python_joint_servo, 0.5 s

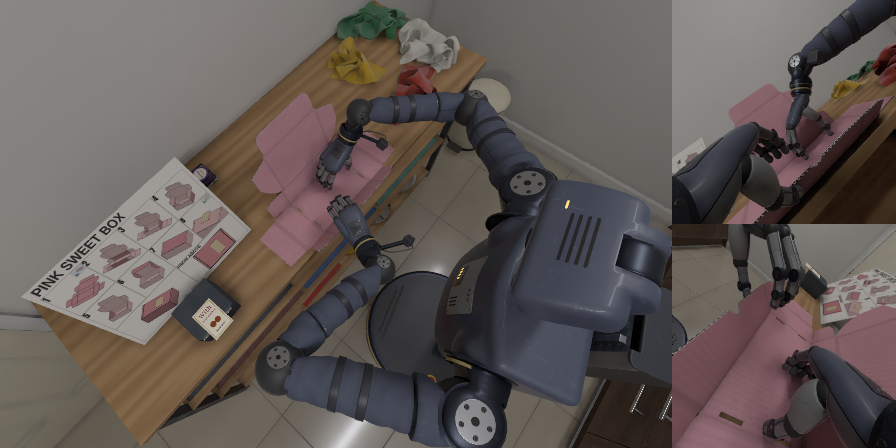R joints 61 57 -60 96 98 -66 -42, 530 -228 877, 2 0 -100, 30 95 1, 76, tips 14 1 124, 21 92 125, 4 92 125, -13 93 121, -28 94 107. L joints 89 16 -115 126 -8 -73 106, 449 -111 928, 52 -39 -76, -60 46 -65, 48, tips 16 -12 125, 21 -75 125, 4 -76 125, -12 -76 121, -27 -78 109. Torso joints 629. Base. Camera 291 208 1749, 19 -31 -93, -90 -43 -4
right.servo_j([1.060, 0.990, -1.052, 1.674, 1.716, -1.159, -0.734])
right.gripper.move(0.076)
right.move_thumb(0.014, 0.001, 0.124)
right.move_index(0.021, 0.092, 0.125)
right.move_middle(0.004, 0.092, 0.125)
right.move_ring(-0.013, 0.093, 0.121)
right.move_little(-0.028, 0.094, 0.107)
left.servo_j([1.555, 0.280, -2.000, 2.202, -0.145, -1.269, 1.855])
left.gripper.move(0.048)
left.move_thumb(0.016, -0.012, 0.125)
left.move_index(0.021, -0.075, 0.125)
left.move_middle(0.004, -0.076, 0.125)
left.move_ring(-0.012, -0.076, 0.121)
left.move_little(-0.027, -0.078, 0.109)
torso.move(0.629)
base.move(0.000, 0.000, 0.000)

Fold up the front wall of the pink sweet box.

right.servo_j([1.041, 0.980, -1.062, 1.655, 1.711, -1.155, -0.751])
right.move_thumb(0.017, 0.004, 0.125)
right.move_middle(0.005, 0.096, 0.127)
right.move_ring(-0.012, 0.092, 0.121)
right.move_little(-0.027, 0.094, 0.107)
left.servo_j([1.656, 0.166, -1.852, 1.966, 0.417, -1.249, 1.708])
left.gripper.move(0.025)
left.move_thumb(0.013, -0.027, 0.123)
left.move_ring(-0.012, -0.076, 0.122)
left.move_little(-0.027, -0.078, 0.110)
